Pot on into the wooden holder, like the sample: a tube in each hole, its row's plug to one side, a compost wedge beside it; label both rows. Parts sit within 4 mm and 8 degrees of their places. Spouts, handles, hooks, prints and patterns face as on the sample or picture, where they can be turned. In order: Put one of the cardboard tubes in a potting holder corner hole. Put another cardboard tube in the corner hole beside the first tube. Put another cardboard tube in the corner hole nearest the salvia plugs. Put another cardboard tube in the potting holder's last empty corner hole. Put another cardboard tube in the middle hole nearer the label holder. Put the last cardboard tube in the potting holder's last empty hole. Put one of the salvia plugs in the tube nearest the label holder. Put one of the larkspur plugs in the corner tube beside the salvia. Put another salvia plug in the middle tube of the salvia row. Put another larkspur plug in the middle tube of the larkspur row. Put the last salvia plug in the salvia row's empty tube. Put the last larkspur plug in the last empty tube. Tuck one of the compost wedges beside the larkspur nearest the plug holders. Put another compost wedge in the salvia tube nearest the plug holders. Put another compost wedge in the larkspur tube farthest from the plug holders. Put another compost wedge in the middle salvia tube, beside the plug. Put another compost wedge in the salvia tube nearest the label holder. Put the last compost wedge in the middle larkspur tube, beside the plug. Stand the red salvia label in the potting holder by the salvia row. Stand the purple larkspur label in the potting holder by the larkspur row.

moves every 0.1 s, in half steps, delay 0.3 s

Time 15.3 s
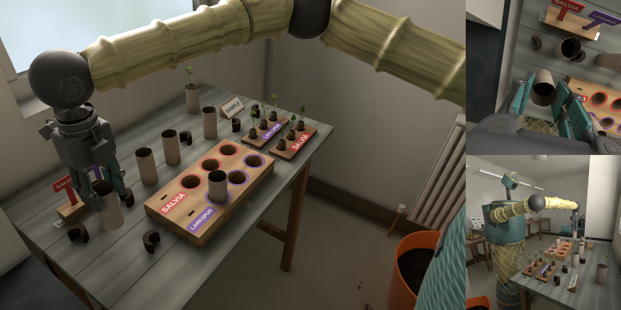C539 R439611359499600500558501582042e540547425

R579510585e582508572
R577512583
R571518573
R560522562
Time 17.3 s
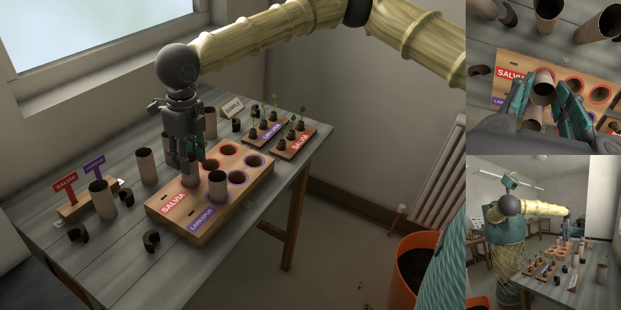C539 R474623395500600499558501581042e576552457

R500500500
hold
hold
R500488500e503504503
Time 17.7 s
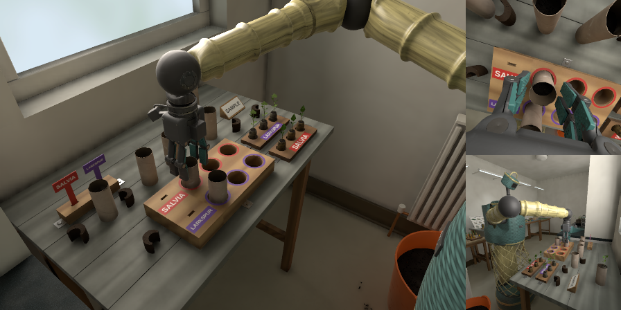C539 R474627395500600499558501581059e575553457

R498474499e502494501
R489454503e499480496
R473442509
R445450520
R421470531
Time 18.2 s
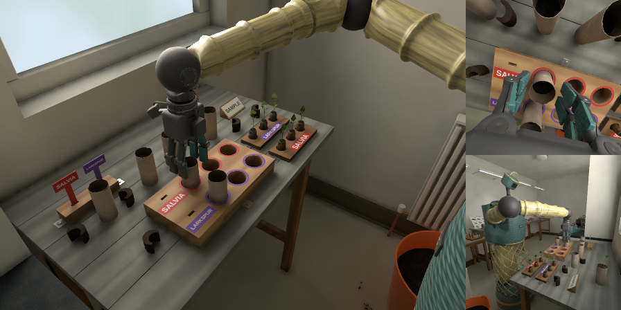C539 R474624395499600499558501581059e576553457

R407492537
R405508537
R419518532
R437526525501500502500
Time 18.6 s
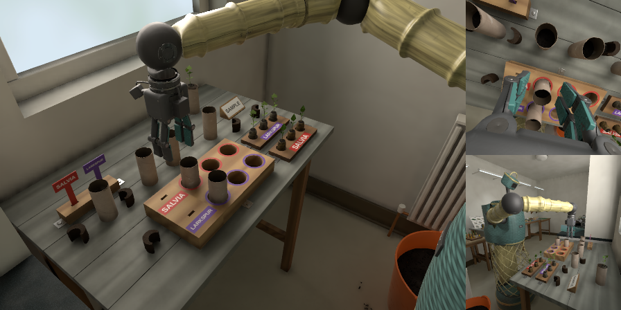C539 R465615398500600499558501582059e570549453

R465526515
R485524508
hold
R500504500
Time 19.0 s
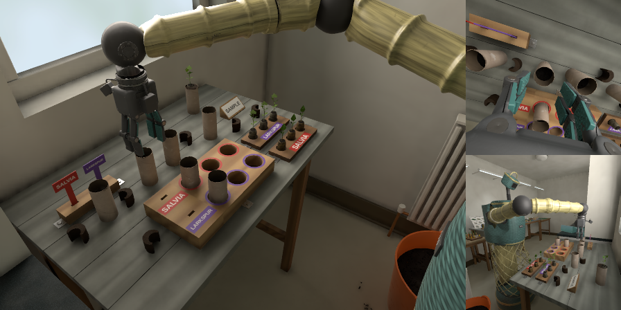C539 R447617405500600499558501581059e559553445

R501500498
hold
hold
hold
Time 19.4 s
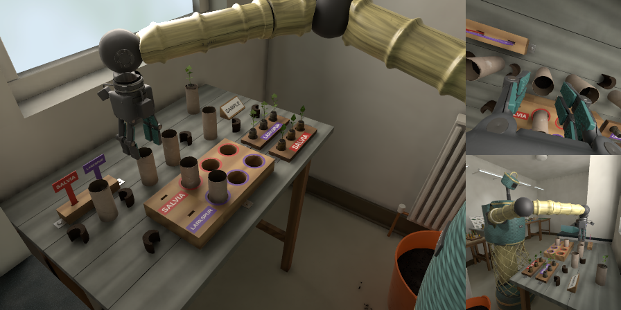C539 R444621407499600499558501582059e558554445

R500510500
R500522500
R500532500
R498532499
R500526500
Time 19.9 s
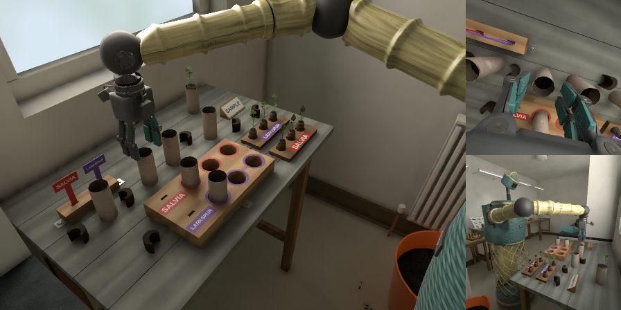C539 R444622407499600499558501582059e558555445

R500516500
R500506500
hold
R501500498500500500481
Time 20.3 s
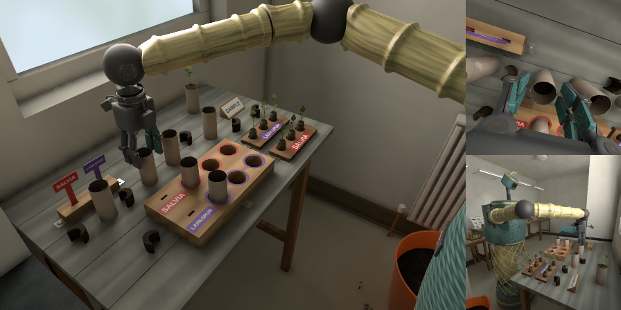C539 R444628407499600499558501582059e557558445

hold
hold
hold
hold
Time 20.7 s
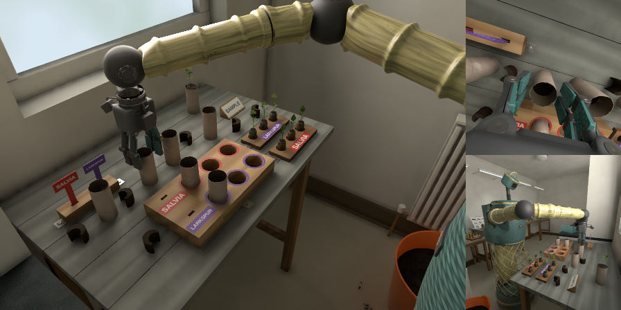C539 R444629407499600499558501582051e557558445

hold
R500480500
R500460500
R504434499e510476503
R515422500
R545428504
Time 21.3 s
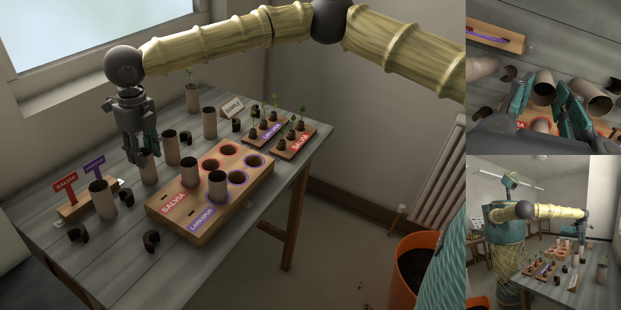C539 R444628407499600499558501582042e557558445

R577446508
R600468512
R610484513
R613498512
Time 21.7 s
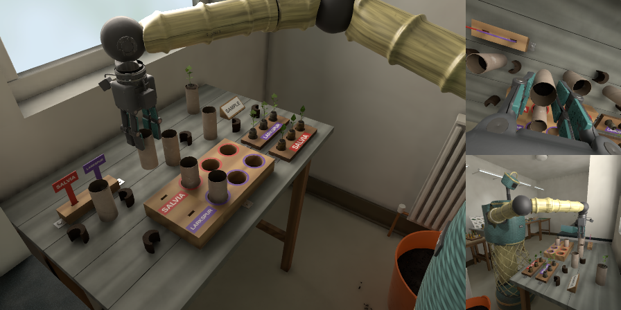C539 R448613407499600499558501582042e562551447

R615502512
R617506513
R616508515
R614510514e600510537
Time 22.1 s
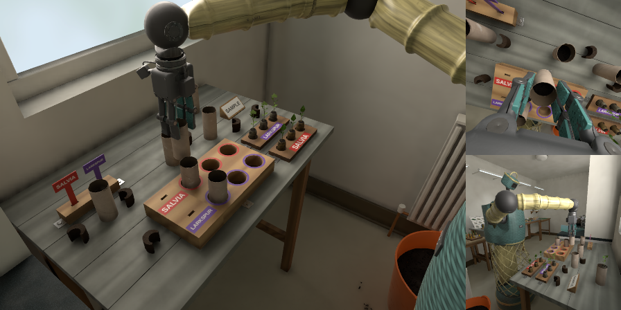C539 R470609410498600500558501582042e581547458

R613510512e599516533
R603516511
R587520509
R557524505
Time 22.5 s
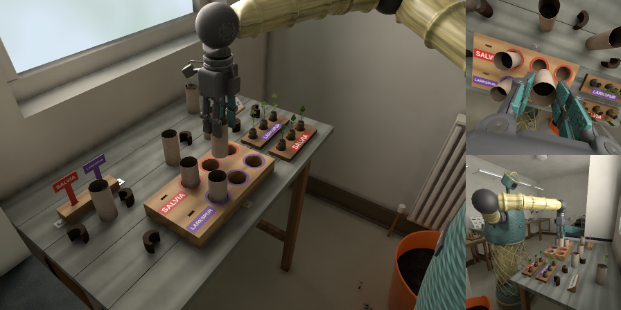C539 R495610413498600500558501582042e602547467

R531526502
R511518499
hold
hold
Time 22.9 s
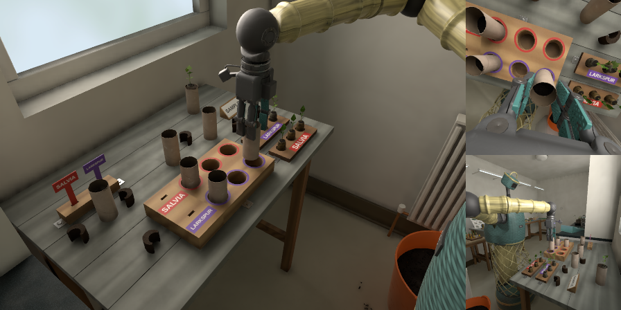C539 R512613415498600500558501582042e619550472

hold
hold
hold
hold
hold
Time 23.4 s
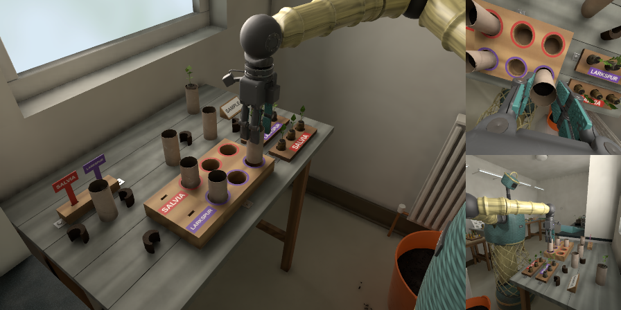C539 R514616415499600499558501582042e620551472

R499506498
R499512498
R499522498
R500528500
R500534500
R500534500
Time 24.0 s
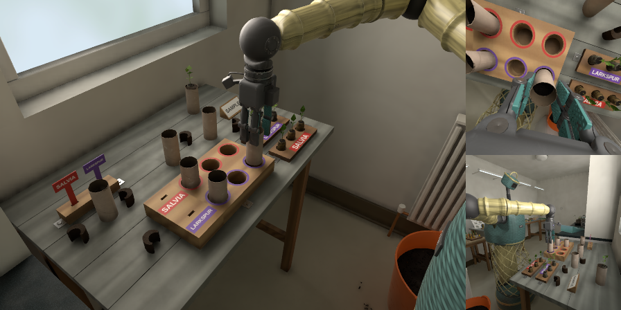C539 R514618415499600499558501582042e619552472

R501528498
R501518498502500501518
hold
R501502498500500500500
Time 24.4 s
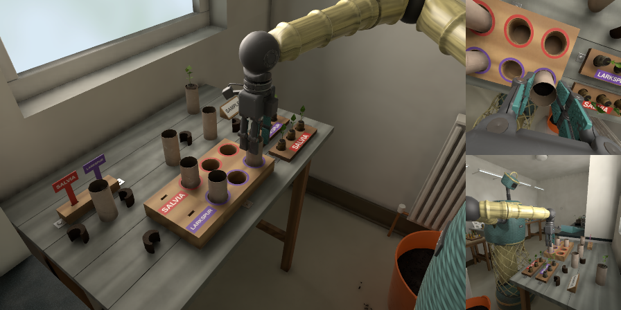C539 R514625415499600499558501581042e619554472

hold
R500500500
hold
hold
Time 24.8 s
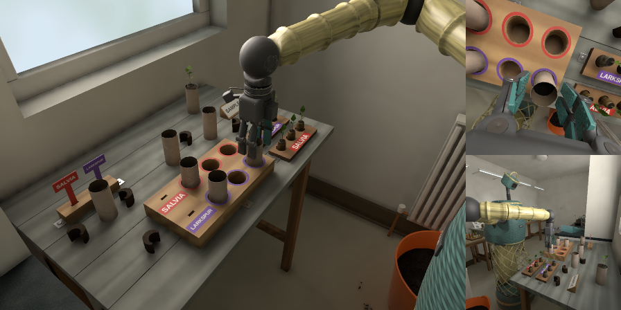C539 R514627414499600500558501581060e618555473

R500480500
R497460503e504488499
R485444519e502486499
R469442539
R452456564
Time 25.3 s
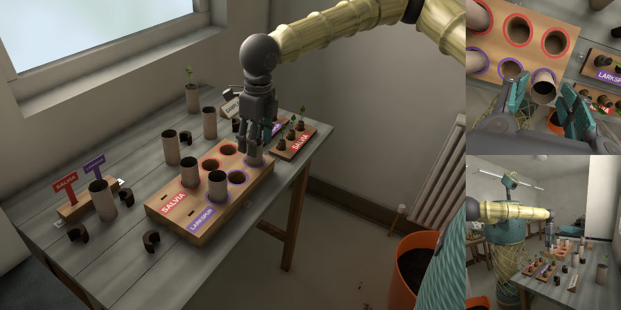C539 R514626415499600500558501581060e619555472

R439474581
R432492590
R430502591
R432510591e460514493
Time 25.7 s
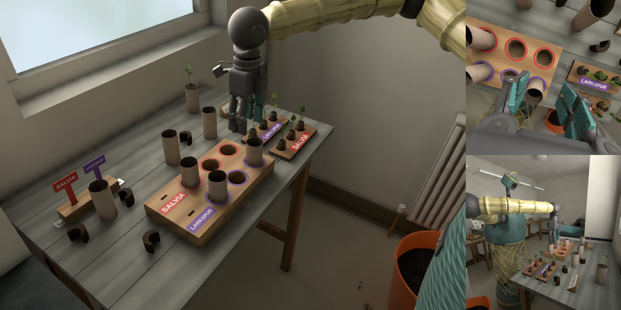C539 R506614425499600499558501582060e618551472

R432514590e458516493
R439518581e456518492
R446520568
R465526546
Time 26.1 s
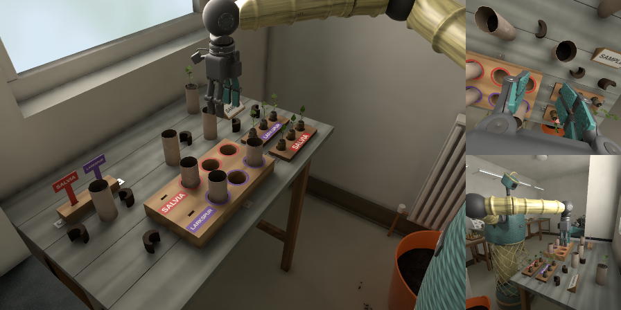C539 R492615445500600499558501581060e610552470

R481526526
R493518511
hold
hold
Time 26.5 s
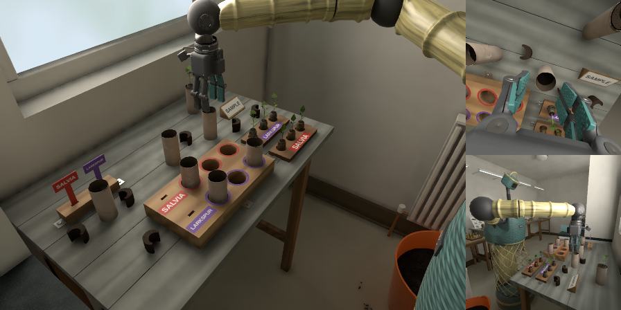C539 R482619458500600499558501581060e602555469

hold
hold
R501512498
R501524498
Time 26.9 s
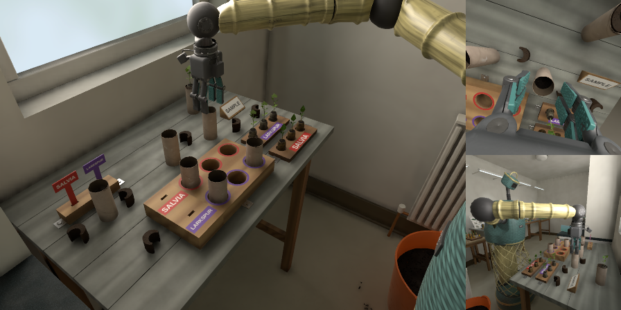C539 R482621459499600500558501581060e601556469

R500532500
R498530499
R498524499
R501516498
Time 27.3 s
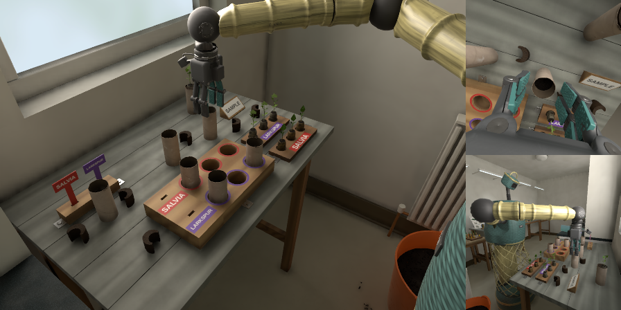C539 R482623458499600500558501581060e601557469

R501508498
hold
hold
R500498500500500500480
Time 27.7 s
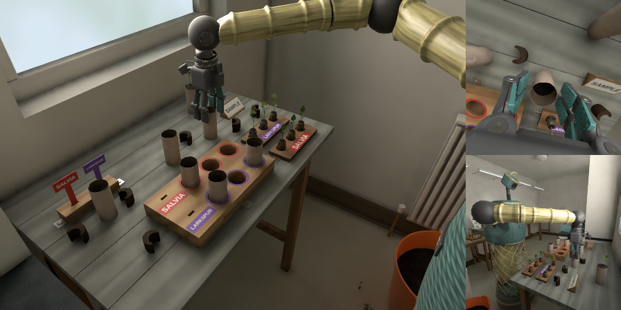C539 R482629459499600500558501581060e601560469

hold
hold
hold
R499500498
hold
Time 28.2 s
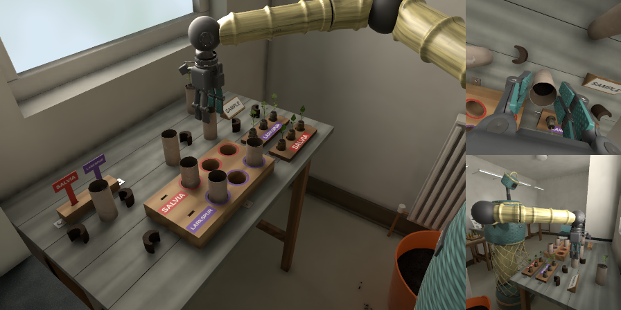C539 R482629459499600500558501581044e601560469

hold
hold
R500482500
R501460498
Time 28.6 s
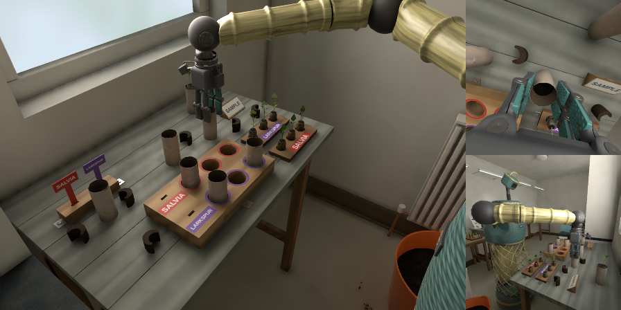C539 R482629459499600500558501581042e601560469

R502434492
R507420481
R520428456e516472500
R536452429
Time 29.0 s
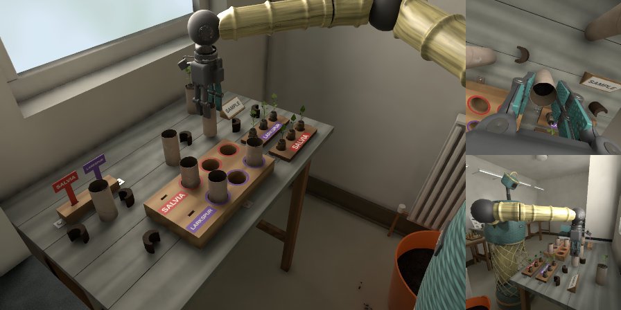C539 R482624458499600500558501581042e601558469

R545478411
R547496403
R544510406
R536520421
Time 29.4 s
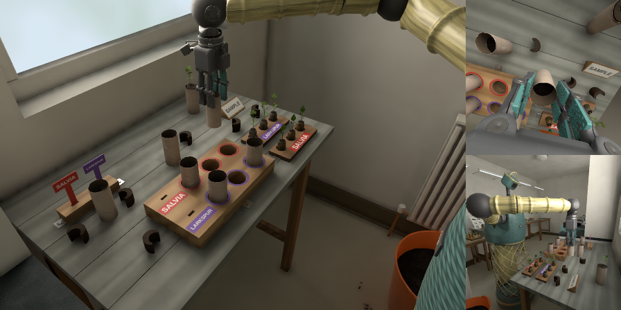C539 R486611450499600500558501581042e605552469

R524526449
R511528474
R505518491
hold
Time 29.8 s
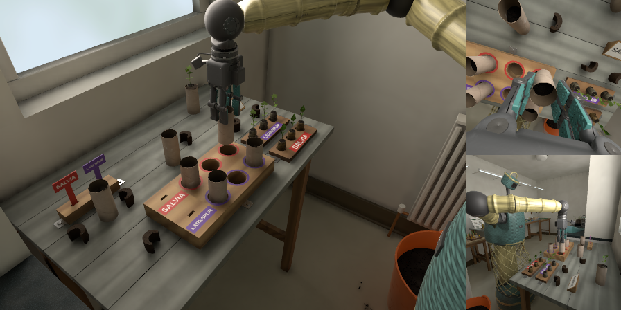C539 R496613429499600500558500582042e609550470

R501500498
hold
hold
R500506500
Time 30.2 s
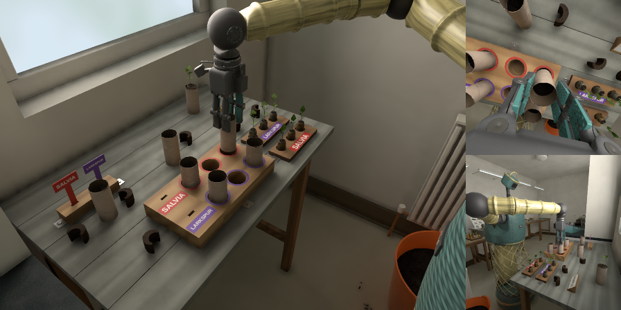C539 R497616427499600500558501581042e609551470

R500512500e498514501
R501522498
R499528498
R499534498
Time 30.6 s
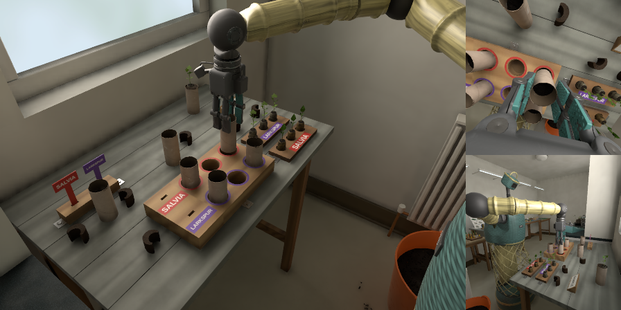C539 R497617427499600500558501581042e609551470

R500534500
R502528501
R500518500500500500518
hold
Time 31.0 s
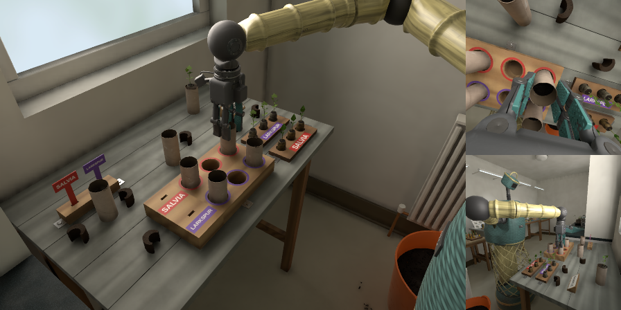C539 R497624427499600500558501581042e608555470

hold
hold
R501500498
hold
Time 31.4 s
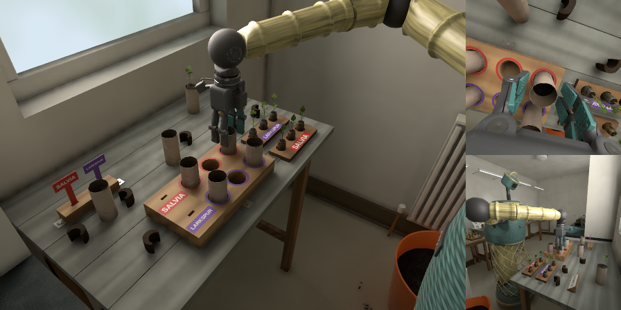C539 R497627427499600500558501581060e608556471

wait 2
R500480500
R496460501
R480442499
R457440499
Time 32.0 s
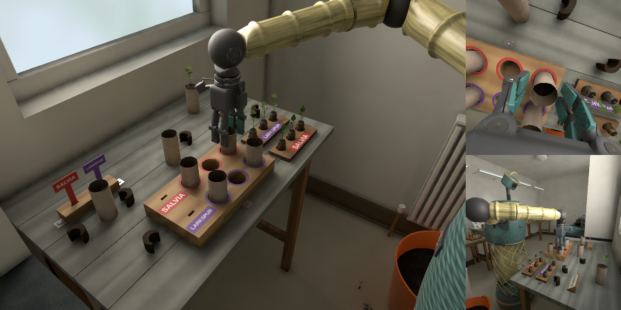C539 R497627427499600500558501581060e608556471

R424456498e433484478
R399478498e411494470
R387498499e398502462
R387510499e399508458
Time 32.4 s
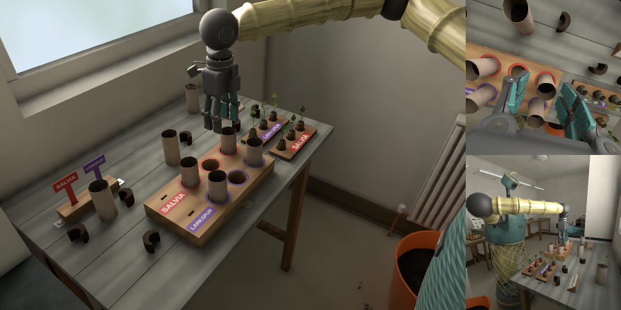C539 R490615427499600500558501581060e605551469

R399520498e411516462
R416526498
R444528500
R471530499
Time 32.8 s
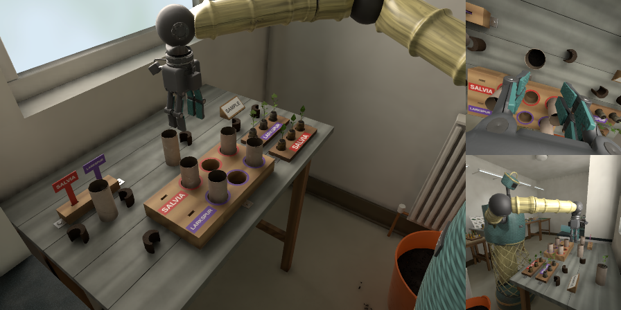C539 R467615427500600499558501581060e584551461

R490520499
hold
hold
hold
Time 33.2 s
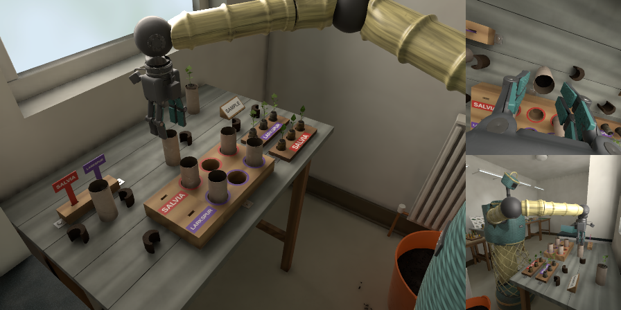C539 R457620427500600499558501581060e573555456

R500510500
R499522502
R500532500
R500532500
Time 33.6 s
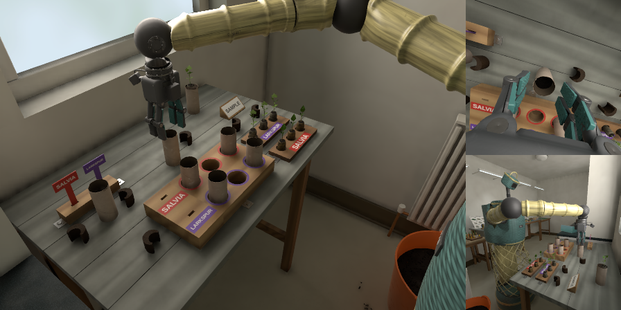C539 R456621427499600500558501581060e573555456

R501526498
R500516500
hold
hold
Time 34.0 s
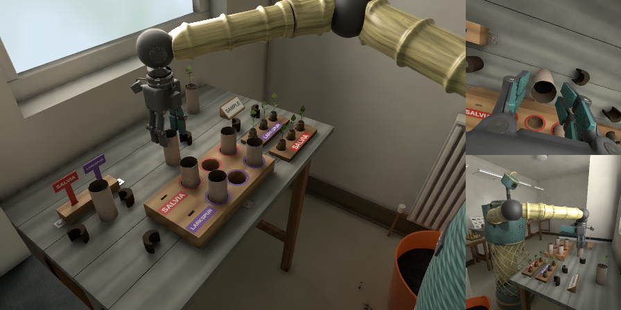C539 R456627427499600500558501581060e572558456

R500500500500500500480
hold
R501500498
hold
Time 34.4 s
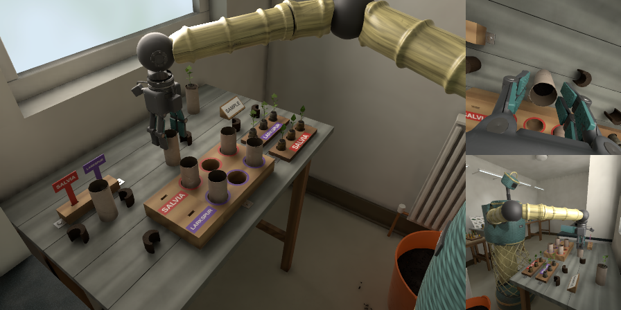C539 R456629427499600500558501581060e572559456

hold
hold
R500482500
R500462500
R505436497
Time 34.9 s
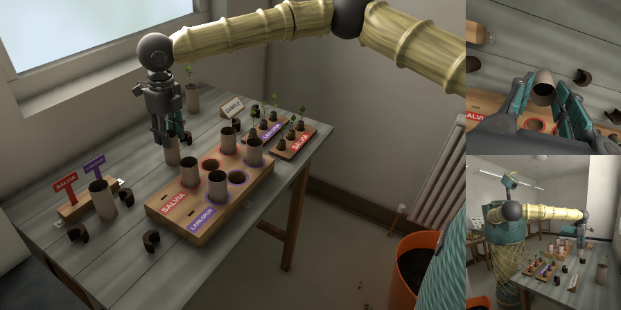C539 R457629427499600500558501581041e572559456

R513424489
R537428477
R564448461
R587474453e561486529
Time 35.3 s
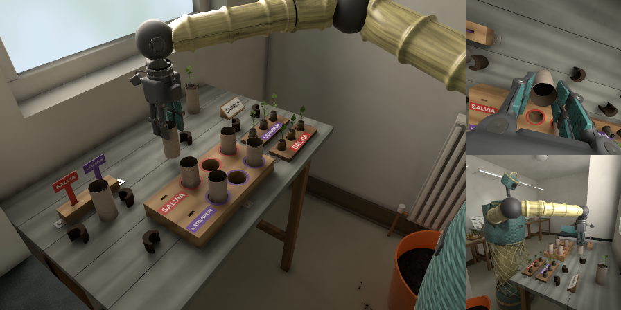C539 R457620427499600500558501581041e573555456

R595496449
R586512451
R571520459
R547526473
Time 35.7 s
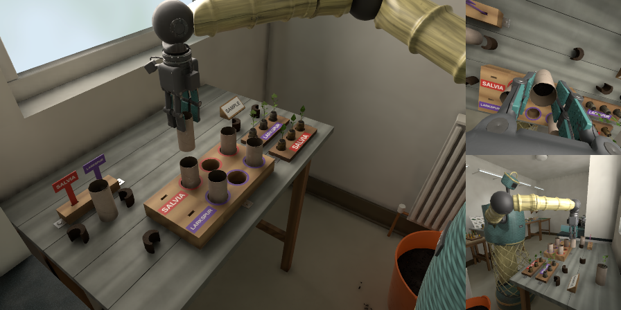C539 R472610419499600500558501581041e583549460

R523526485
R506518493
R501506498
hold
